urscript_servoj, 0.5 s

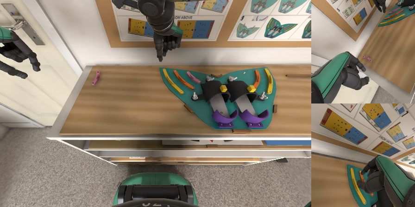R joints 123 21 -102 97 72 -89 101, 564 -30 140, 1 1 -100, 90 -44 0, 8, tips 15 30 124, 15 64 125, 7 43 74, -10 41 66, -21 39 59. L joints 96 100 -64 123 107 -70 -7, 422 341 187, 0 1 -100, -85 52 1, 8, tips 15 -30 124, 16 -63 126, 7 -44 74, -10 -40 66, -21 -39 60. Torso joints 175. Base. Head 0 43. Camera 172 -4 387, 57 0 -82, 0 -100 0
servoj([2.1536, 0.3679, -1.7868, 1.6894, 1.2613, -1.5613, 1.7588]) # right
rq_move(233) # right
set_thumb([0.015, 0.030, 0.124]) # right
set_index([0.015, 0.064, 0.125]) # right
set_middle([0.007, 0.043, 0.074]) # right
set_ring([-0.010, 0.041, 0.066]) # right
set_little([-0.021, 0.039, 0.059]) # right
servoj([1.6820, 1.7538, -1.1084, 2.1450, 1.8605, -1.2256, -0.1235]) # left
rq_move(235) # left
set_thumb([0.015, -0.030, 0.124]) # left
set_index([0.016, -0.063, 0.126]) # left
set_middle([0.007, -0.044, 0.074]) # left
set_ring([-0.010, -0.040, 0.066]) # left
set_little([-0.021, -0.039, 0.060]) # left
set_torso([0.175])
set_base([0.000, 0.000, 0.0000])
set_head([0.0001, 0.7479])

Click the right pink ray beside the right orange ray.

servoj([2.1547, 0.3778, -1.7872, 1.6981, 1.2605, -1.5599, 1.7587]) # right
set_thumb([0.015, 0.031, 0.124]) # right
set_index([0.015, 0.063, 0.125]) # right
set_middle([0.006, 0.043, 0.074]) # right
set_ring([-0.010, 0.041, 0.065]) # right
set_little([-0.021, 0.039, 0.060]) # right
servoj([1.6837, 1.7492, -1.1039, 2.1513, 1.8564, -1.2291, -0.1119]) # left
set_thumb([0.015, -0.030, 0.125]) # left
set_little([-0.022, -0.039, 0.059]) # left
set_base([0.002, 0.085, 0.0026])
set_head([-0.0004, 0.7459])
